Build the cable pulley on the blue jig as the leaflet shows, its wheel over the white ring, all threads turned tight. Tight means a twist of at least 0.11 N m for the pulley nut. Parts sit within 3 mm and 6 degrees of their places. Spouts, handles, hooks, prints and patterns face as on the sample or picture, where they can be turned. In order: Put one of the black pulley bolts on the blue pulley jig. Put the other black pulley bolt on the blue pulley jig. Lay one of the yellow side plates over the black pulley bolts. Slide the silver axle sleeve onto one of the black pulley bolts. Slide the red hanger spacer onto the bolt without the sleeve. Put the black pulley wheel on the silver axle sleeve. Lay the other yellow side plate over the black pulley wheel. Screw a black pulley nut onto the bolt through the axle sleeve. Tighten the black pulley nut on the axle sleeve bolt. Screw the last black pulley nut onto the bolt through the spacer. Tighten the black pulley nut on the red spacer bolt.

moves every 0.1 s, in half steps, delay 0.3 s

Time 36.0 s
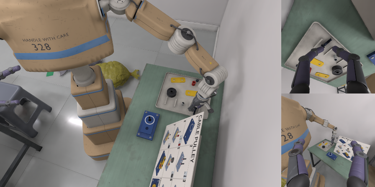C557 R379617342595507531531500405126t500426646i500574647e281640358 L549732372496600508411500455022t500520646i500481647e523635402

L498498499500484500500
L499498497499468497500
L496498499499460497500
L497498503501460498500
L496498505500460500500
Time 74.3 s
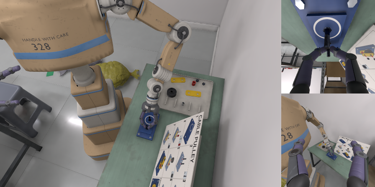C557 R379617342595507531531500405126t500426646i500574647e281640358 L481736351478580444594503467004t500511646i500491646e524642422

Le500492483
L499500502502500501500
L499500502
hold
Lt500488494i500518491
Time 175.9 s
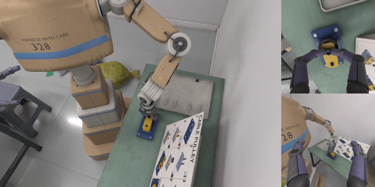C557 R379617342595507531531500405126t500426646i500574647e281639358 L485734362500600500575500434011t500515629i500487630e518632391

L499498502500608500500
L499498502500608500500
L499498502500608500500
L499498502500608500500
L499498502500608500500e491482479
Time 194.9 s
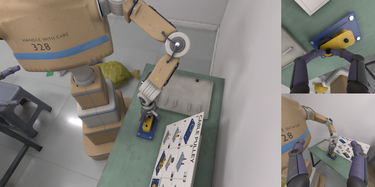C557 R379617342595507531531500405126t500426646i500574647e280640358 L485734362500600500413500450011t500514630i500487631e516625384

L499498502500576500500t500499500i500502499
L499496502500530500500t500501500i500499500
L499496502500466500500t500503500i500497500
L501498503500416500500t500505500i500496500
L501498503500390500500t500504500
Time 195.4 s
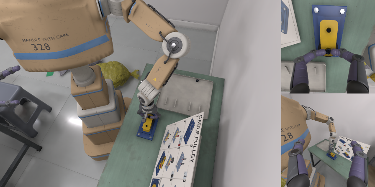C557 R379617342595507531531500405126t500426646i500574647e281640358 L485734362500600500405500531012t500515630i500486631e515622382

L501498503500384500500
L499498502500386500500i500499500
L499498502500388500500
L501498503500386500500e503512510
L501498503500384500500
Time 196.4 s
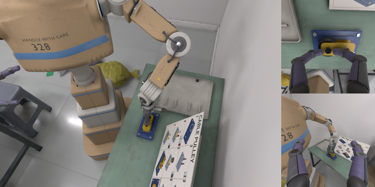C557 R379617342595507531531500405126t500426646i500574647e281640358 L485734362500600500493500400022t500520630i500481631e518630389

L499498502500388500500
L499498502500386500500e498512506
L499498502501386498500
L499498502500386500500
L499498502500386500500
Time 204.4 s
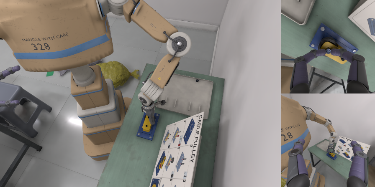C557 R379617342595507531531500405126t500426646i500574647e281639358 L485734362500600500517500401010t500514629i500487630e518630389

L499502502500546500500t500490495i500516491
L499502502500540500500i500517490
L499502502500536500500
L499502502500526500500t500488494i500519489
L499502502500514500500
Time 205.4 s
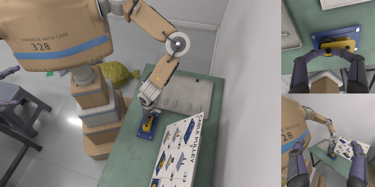C557 R379617342595507531531500405126t500426646i500574647e281639358 L485734362500600500454500411012t500515630i500486630e517628387

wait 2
L499498502500500500500t500492495i500514492
L499498502500498500500t500499499i500503499
Lt500502500i500498500
Lt500504500i500496500
Lt500507500i500492500
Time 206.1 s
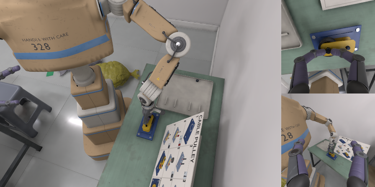C557 R379617342595507531531500405126t500426646i500574647e281639358 L485734362500600500456500410011t500515630i500487631e517628388

L501496503i500493500
L506484507t500503500i500496500
L514474512
L531472525498494499500
L544478539498486499500
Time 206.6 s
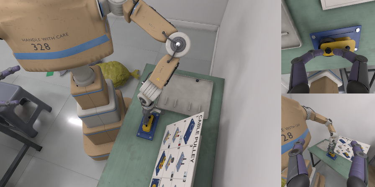C557 R379617342595507531531500405126t500426646i500574647e281639358 L485734362500600500457500410025t500522630i500480631e518628388

L555488550499474497500
L562498555500466496500
L563504553498462495500
L563504553500460496500
L560504550500460496500
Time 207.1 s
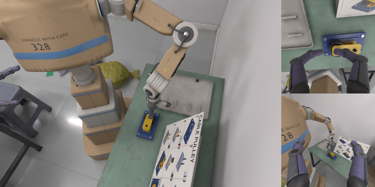C557 R379617342595507531531500405126t500426646i500574647e280639358 L495729371502600499469500405026t500522630i500479631e527623400

L559504552500460496500
L560504550500462494500
L559504552500462494500
L559504552500462494500
L558504549500462496500
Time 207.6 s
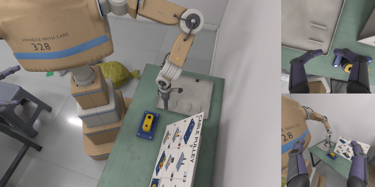C557 R379617342595507531531500405126t500426646i500574647e281639358 L511731384506600500504500400026t500522630i500479631e532621415

L560504550501460496500
L559504552502460494500
L559504552502462494500
L558504549502462494500
L558504549501462496500
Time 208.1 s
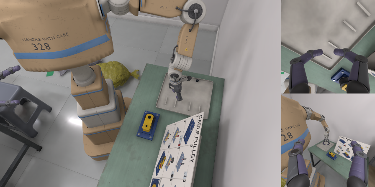C557 R379617342595507531531500405126t500426646i500574647e281639358 L527732397509599504539500408026t500522630i500479631e535618425

L559502552503460497500
L559502552503460497500
L560504550504462495500
L561506553504462495500
L561506553504462495500
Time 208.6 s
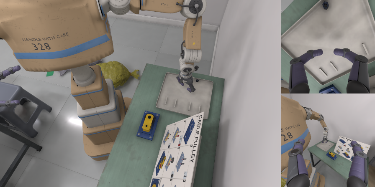C557 R379617342595507531531500405126t500426646i500574647e281639358 L543734411510599510568500427026t500522630i500479631e535616431

L559510552503460497500
L553518545503462497500
L537522532503470497500
L519522516503478497500e491532475
L508514507e494518478
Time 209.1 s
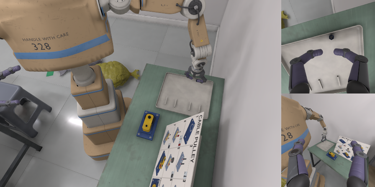C557 R379617342595507531531500405126t500426646i500574647e281639358 L559737424508598517589500455026t500522630i500479631e534620430

L501504503
hold
hold
hold
hold
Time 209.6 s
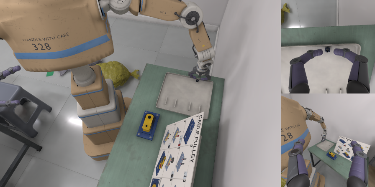C557 R379617342595507531531500405126t500426646i500574647e281640358 L563742428507598520595500468026t500522630i500479631e533624426

hold
L496496500
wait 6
L499500502500498500500
L499504502
L497506501
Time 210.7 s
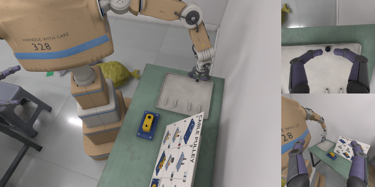C557 R379617342595507531531500405126t500426646i500574647e281640358 L563741427507598520594500467026t500522630i500479631e533624426

L497508503500498500500
L499508504
L497508501
L497506501
L497504501
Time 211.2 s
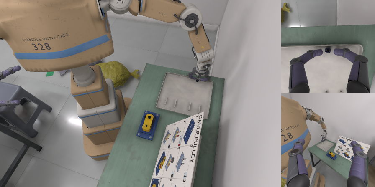C557 R379617342595507531531500405126t500426646i500574647e281640358 L563744428506598520595500469026t500522630i500479631e532626425

L499504502498500499500
hold
L497502501
hold
L497500501
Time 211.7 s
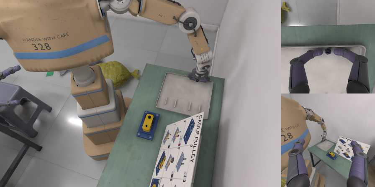C557 R379617342595507531531500405126t500426646i500574647e281640358 L563746428506598519595500469026t500522630i500479631e532628424

L499500502
hold
L497496501
hold
hold
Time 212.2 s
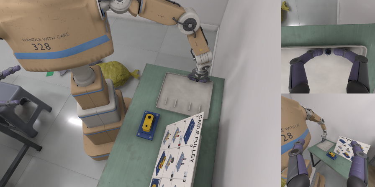C557 R379617342595507531531500405126t500426646i500574647e281640358 L563747428506598520595500469026t500522630i500479630e531629424

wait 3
Lt500495500i500505500
L499498502
Lt500495500i500505500
Li500505500
Lt500498500i500505500
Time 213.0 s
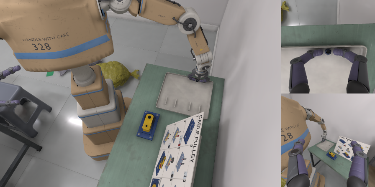C557 R379617342595507531531500405126t500426646i500574647e281640358 L563747428506598519595500469020t500518630i500482630e531629424

Lt500498500i500505500
Lt500501499i500501499
Lt500499498i500504497
Lt500496497i500506496
hold
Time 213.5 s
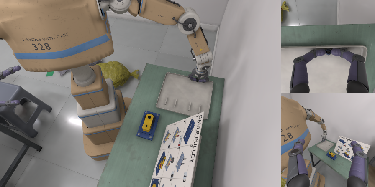C557 R379617342595507531531500405126t500426646i500574647e281640358 L563747428506598519595500469013t500516630i500486631e531629424

L497498501t500495499i500506498
Lt500497500i500504499
L497498501t500499500i500502500
L497500501i500503499
hold
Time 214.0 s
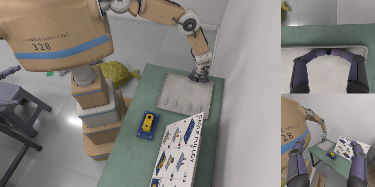C557 R379617342595507531531500405126t500426646i500574647e281640358 L563747428506598520595500469012t500515629i500487630e531629424

L499498502t500498499i500504498
Lt500497499i500505498
Li500506498
hold
Lt500496499i500507497
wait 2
L497498501i500508497
hold
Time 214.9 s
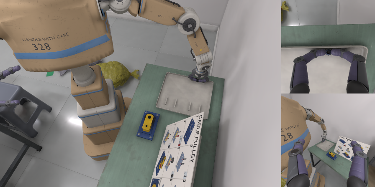C557 R379617342595507531531500405126t500426646i500574647e281640358 L563747428506598519595500469011t500515629i500487630e531629424

hold
L494486498
L488474493
L469462481500504500500
L445460465500508500500
L425466450500512500500
L413472443502516501500
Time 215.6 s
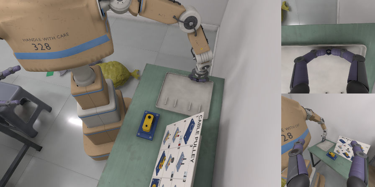C557 R379617342595507531531500405126t500426646i500574647e281640358 L561744426507598519595500469011t500516630i500488630e533624426

L407476437502520501500
L407480437499520502500
L408480435499518502500
L408480435500518500500
L412480430500520500500e485516436
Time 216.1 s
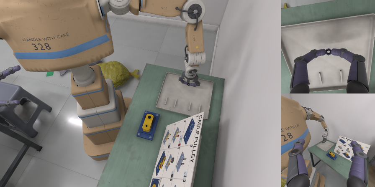C557 R379617342595507531531500405126t500426646i500574647e281640358 L541736412509598519590500456011t500516630i500488630e534619424

L413480428502520501500e479518425
L414480424502520501500e473518418
L416480425500518500500e466518417
L421480423500518500500e459516414
L422480421500518500500e451514413
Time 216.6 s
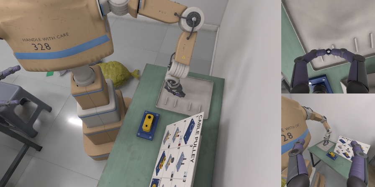C557 R379617342595507531531500405126t500426646i500574647e281640358 L518732393512598517581500441011t500516630i500488630e530623408

L424480420500518500500e444512415
L424480415500520500500e437504414
L426484416502520501500e429498413
L430488418500520500500e422492417
L437498427500518500500
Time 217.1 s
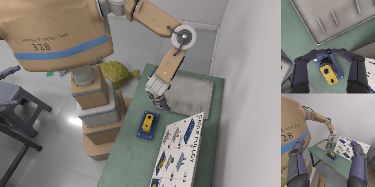C557 R379617342595507531531500405126t500426646i500574647e281640358 L498727372515598514570500428011t500516630i500488630e518626387

L446508437498518499500
L464520460497516501500
L480526479497512501500
L495518496
L500504500500502500500
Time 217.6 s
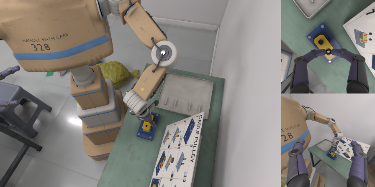C557 R379617342595507531531500405126t500426646i500574647e281640358 L482727352517598512556500417011t500516630i500488630e500627371

L501498503
hold
hold
hold
L503498503
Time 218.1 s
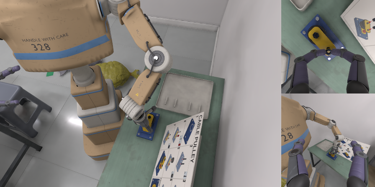C557 R379617342595507531531500405126t500426646i500574647e280640358 L481730350517598511553500415011t500516630i500488630e498628371

L505498504
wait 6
L499500502
L499502502
L499504504
L499504504
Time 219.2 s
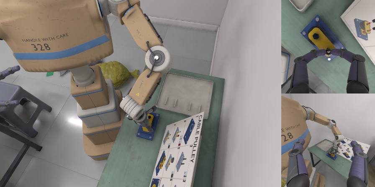C557 R379617342595507531531500405126t500426646i500574647e280640358 L481731350517598511553500415011t500516630i500488630e499629371

L501504503
L501506503
L501506503
L499504502
L499502502i500506497
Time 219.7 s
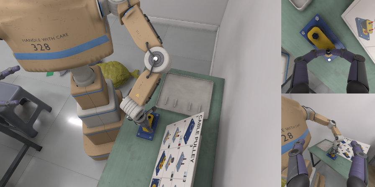C557 R379617342595507531531500405126t500426646i500574647e280640358 L481733350517598512553501415011t500516630i500488630e498630371

Lt500495498
L501498503i500507497
hold
hold
L499498502
hold
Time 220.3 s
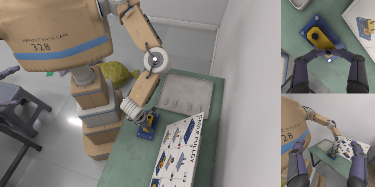C557 R379617342595507531531500405126t500426646i500574647e281640358 L481733350517598511553500415011t500515629i500487630e498630371

hold
L501498503500516500500
L501498503500532500500
L501498503500540500500
L501500503500540500500t500497499i500505498
L501500503500540500500t500498500i500503499
L501498503499540502500t500498499
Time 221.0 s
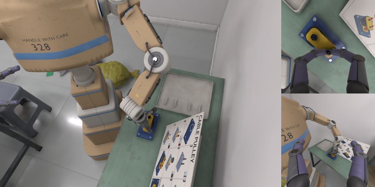C557 R379617342595507531531500405126t500426646i500574647e281640358 L481733350519598509540501409011t500515630i500487630e498629371

L501498503499542502500i500504498
L501498503500540500500t500497498i500505497
L501498503498540499500t500498499i500503499
L501500503498540499500
L501498503500540500500
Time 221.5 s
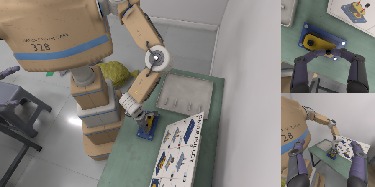C557 R379617342595507531531500405126t500426646i500574647e281640358 L481733350520598501505500400012t500516630i500487630e500627371

L501498503500540500500
L501498503500540500500
L501498503500540500500
L501500503500540500500
L501500503500540500500e515502510
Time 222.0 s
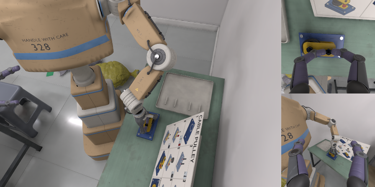C557 R379617342595507531531500405126t500426646i500574647e281640358 L481733350520598494469500405012t500516630i500487630e502625372

L501498503500538500500
L501498503499538502500t500497498i500504498e518502514
L501498503499540502500t500496498i500505498e520506519
L501498503500540500500t500498499i500503499
L501498503500540500500
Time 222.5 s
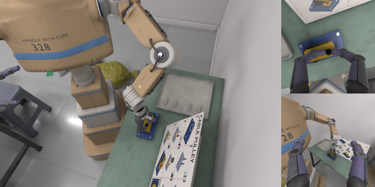C557 R379617342595507531531500405126t500426646i500574647e281640358 L481733350517598488438501422012t500516630i500487630e505625374

L502498501500540500500e514500512
L501500503500540500500
L501500503499540502500
L501498503499540502500t500497499e517500516
L501498503500538500500t500498499e518508520
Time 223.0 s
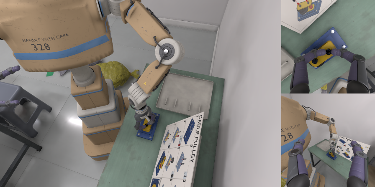C557 R379617342595507531531500405126t500426646i500574647e281640358 L481733349511598483414501449012t500516630i500487630e510625378

L501498503500530500500t500499500i500501500
L502498501500520500500t500501500i500499500
L500498500500510500500t500503500i500497500
Lt500504500i500496500
L500498500510500502500
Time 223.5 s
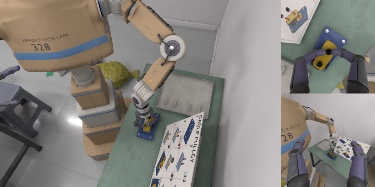C557 R379617342595507531531500405126t500426646i500574647e281640358 L481733350505598480402500478013t500516630i500487630e513625381

L500498500522500505500t500501500i500497500
L501496498527500507500
L501496498526492506500i500498500
L500496500517456505500
L499498502506414502500
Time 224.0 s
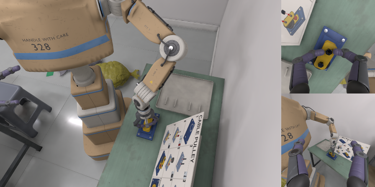C557 R379617342595507531531500405126t500426646i500574647e281640358 L481733349502599490402500481021t500520630i500483630e511624378

L500498504502392501500
L500498504500388500500
L501498503500388500500
L501498503500386500500
L499498502500390500500
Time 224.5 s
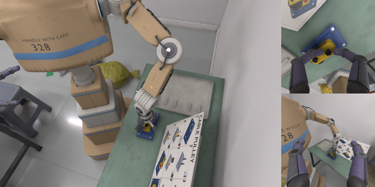C557 R379617342595507531531500405126t500426646i500574647e280640358 L481733349499600500430500429022t500520630i500481630e510628379

L499498502501388498500
L499498502501390498500
L499498504500386500500
L500498504498386499500
L501498503500388500500e496514505
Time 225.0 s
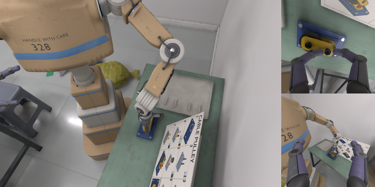C557 R379617342595507531531500405126t500426646i500574647e281640358 L481733349500600500523500403022t500520630i500481630e511633383

L499498502500388500500
L497498501500388500500
L499498504501388498500
L499498502500388500500
L499498502500388500500
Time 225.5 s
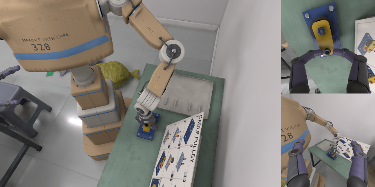C557 R379617342595507531531500405126t500426646i500574647e281640358 L481733349500600500595500468022t500520630i500481630e511637386

L501498503500386500500
L499498502500388500500
L499498502500390500500
L499498504500390500500e494510504
L499498504501388498500e496502499
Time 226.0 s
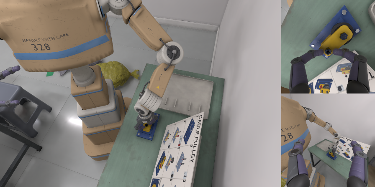C557 R379617342595507531531500405126t500426646i500574647e281640358 L481733350500600500577500564022t500520630i500481630e510643389

L499496502501388498500
L499496502500388500500t500494500i500505500e499498497
L499498502498388499500
L501498503498398499500i500505500
L501498503500434500500t500502500i500501500
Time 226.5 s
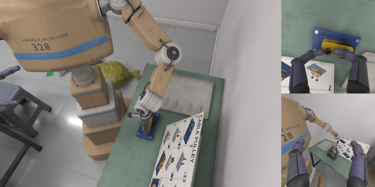C557 R379617342595507531531500405126t500426646i500574647e281640358 L481733350500600501488499599022t500520630i500481630e509644390

Lt500500499i500503498
L499498502500496500500t500498498i500506497
Lt500495497i500508496
L499496504500508500500
L499496504498546499500t500495498i500507497
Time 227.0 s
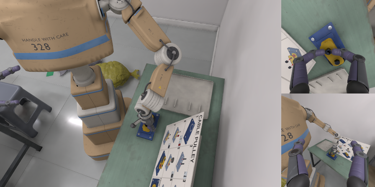C557 R379617342595507531531500405126t500426646i500574647e281640358 L481734350500600501434499575014t500516630i500486630e508646391

L499496504498586499500e507482488
L499496502500610500500
L499496502500614500500
L499496502499614502500
L501496503500612500500
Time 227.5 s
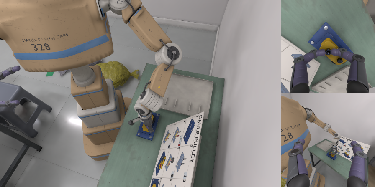C557 R379617342595507531531500405126t500426646i500574647e281640358 L481734350500600500469500595011t500515629i500487630e509643389

L501496503500614500500
L499496502500614500500
L499496502500614500500
L499498502500614500500e499478482
L499496502500612500500
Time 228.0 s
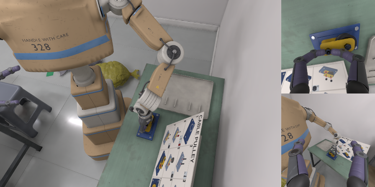C557 R379617342595507531531500405126t500426646i500574647e281640358 L481734350500600500556500583011t500515630i500487630e510640388

L499496502500614500500
L499496502500612500500
L501496503500614500500
L501496503500614500500
L499496502500614500500e493478480
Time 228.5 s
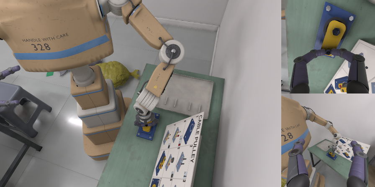C557 R379617342595507531531500405126t500426646i500574647e281640358 L480734350500600500599500484011t500515630i500487630e511634384

L499498502500614500500
L499496502500614500500
L499496502500614500500
L501496503500612500500
L501496503500612500500
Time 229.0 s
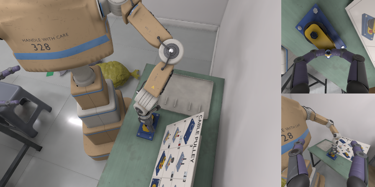C557 R379617342595507531531500405126t500426646i500574647e280640358 L481734350500600500538500408011t500515630i500487630e510629380

L499496502500612500500e489476480
L499496502500614500500
L499496502500612500500e490490487
L499496502500614500500e497500497
L499498502499616502500
